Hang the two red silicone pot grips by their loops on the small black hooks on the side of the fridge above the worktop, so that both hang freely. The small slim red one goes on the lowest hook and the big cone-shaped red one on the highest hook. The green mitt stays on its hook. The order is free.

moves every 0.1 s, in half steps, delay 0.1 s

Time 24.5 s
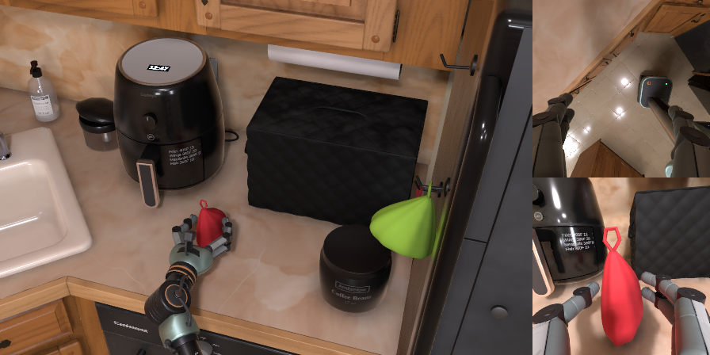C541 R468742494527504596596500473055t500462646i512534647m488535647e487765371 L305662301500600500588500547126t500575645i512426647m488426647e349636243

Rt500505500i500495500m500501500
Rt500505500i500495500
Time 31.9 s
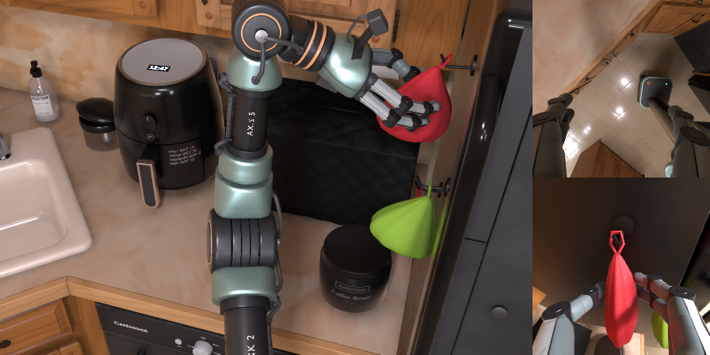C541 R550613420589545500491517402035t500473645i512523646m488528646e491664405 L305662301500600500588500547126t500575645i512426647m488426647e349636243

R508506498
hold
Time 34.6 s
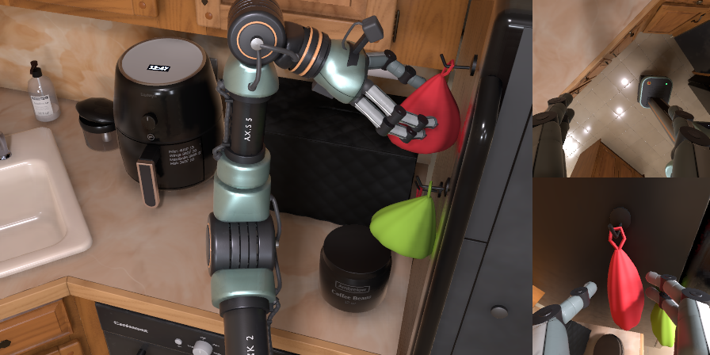C541 R547615420590544500492517402067t500457645i512542647m488542646e490666406 L306662301500600500588500547126t500575645i512426647m488426647e349636243

R422506491502498494500
R418512491502498492500
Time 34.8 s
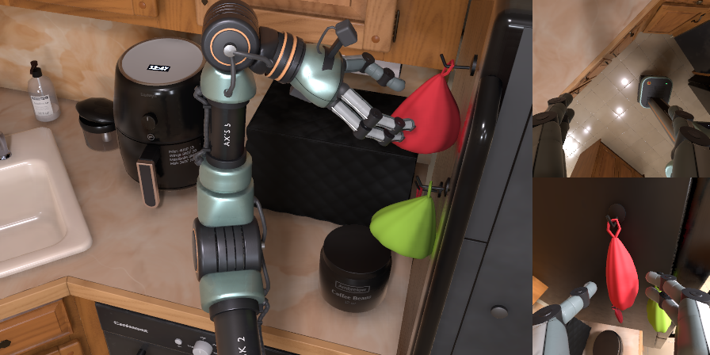C541 R539616420591542500492517402067t500457645i512542647m488542646e485668406 L305662301500600500588500547126t500575645i512426647m488426647e349636243

R418522487502498488500
R421534485501498484500
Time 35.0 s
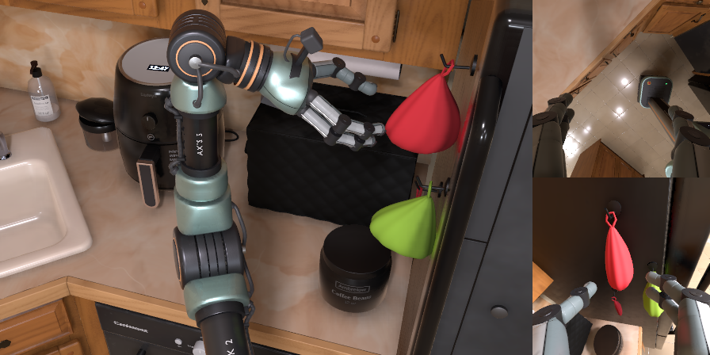C541 R530617419592539502494518402067t500457645i512542647m488542646e478671406 L305662301500600500588500547126t500575645i512426647m488426647e349636243

R440534486500498486500
R470518491500500492500
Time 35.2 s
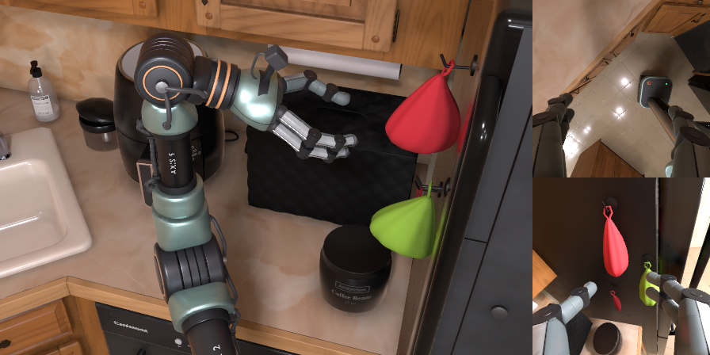C541 R521621417594533503497519402067t500457645i512542647m488542646e471678405 L305662301500600500588500547126t500575645i512426647m488426647e349636243

R496504496
hold
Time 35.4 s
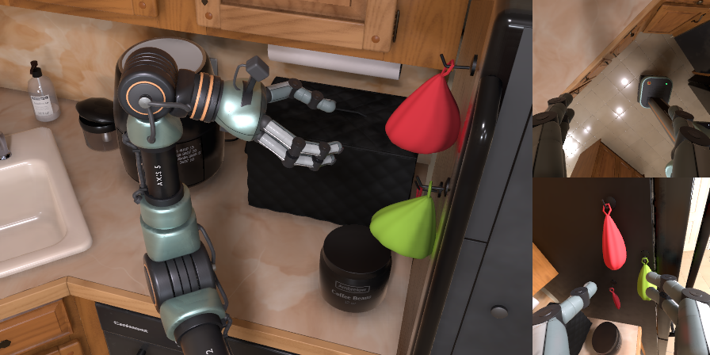C541 R519622417595531503497519402067t500457645i512542647m488542646e467683405 L305663301500600500588500547126t500575645i512426647m488426647e349636243

hold
hold
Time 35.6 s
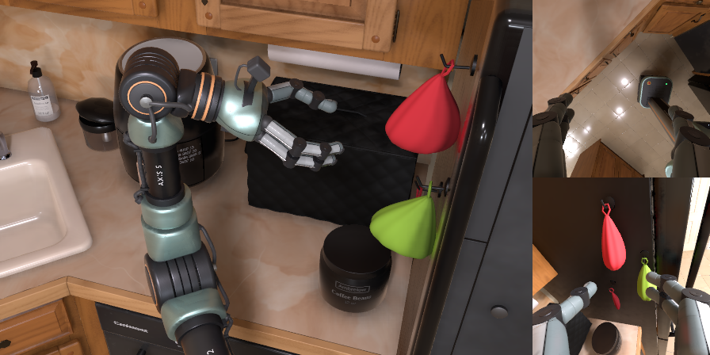C541 R519622416595531503497519402067t500457645i512542647m488542646e467683405 L305662301500600500588500547126t500575645i512426647m488426647e349636243

hold
R502498500
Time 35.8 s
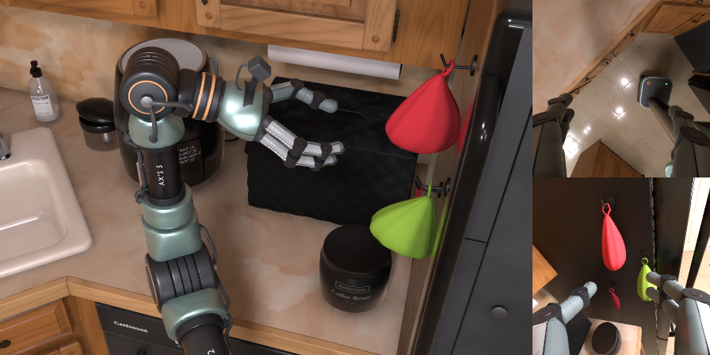C541 R519622417595531503497519402067t500457645i512542647m488542646e467683405 L305662301500600500588500547126t500575645i512426647m488426647e349636243

hold
hold
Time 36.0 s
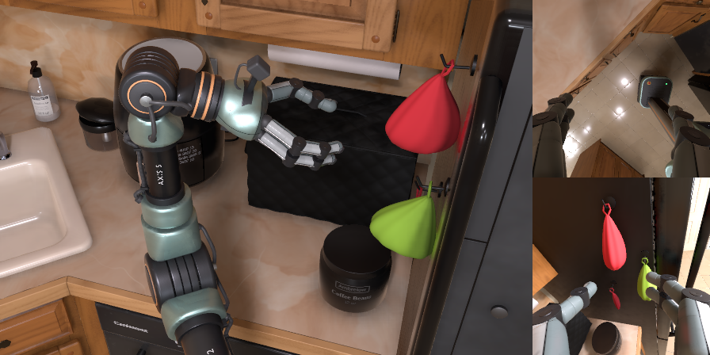C541 R519622417595531503497519402067t500457645i512542647m488542646e467682405 L305662301500600500588500547126t500575645i512426647m488426647e349636243

hold
hold
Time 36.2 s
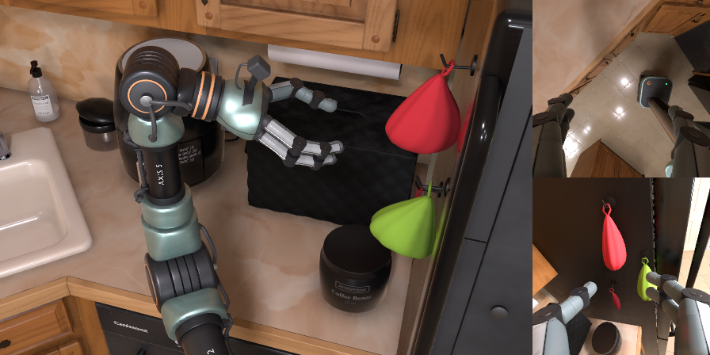C541 R519622417595531503497519402067t500457645i512542647m488542646e468682405 L305662301500600500588500547126t500575645i512426647m488426647e349636243

hold
hold
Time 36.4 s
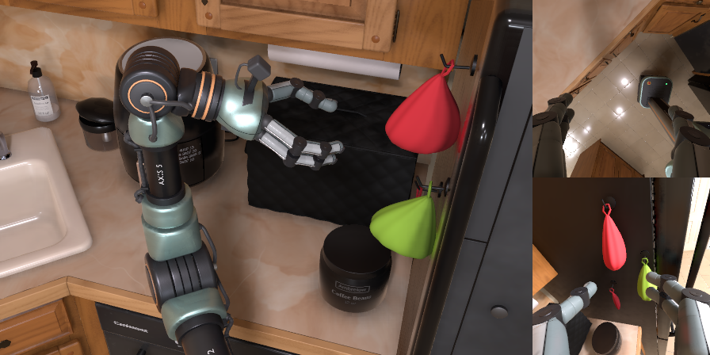C541 R519622417595531503497519402067t500457645i512542647m488542646e468682405 L305662301500600500588500547126t500575645i512426647m488426647e349636243

hold
hold
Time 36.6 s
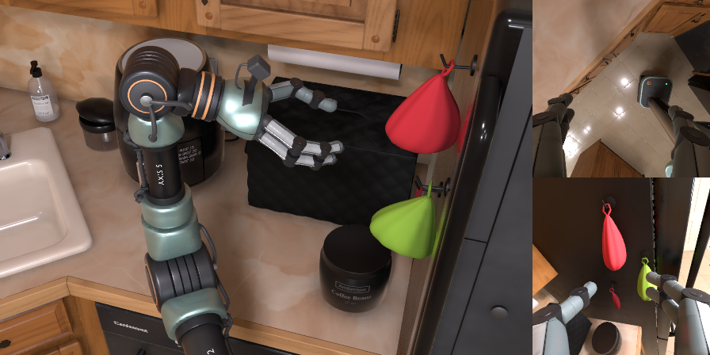C541 R519622417595531503497519402067t500457645i512542647m488542646e468682405 L305662301500600500588500547126t500575645i512426647m488426647e349636243

done
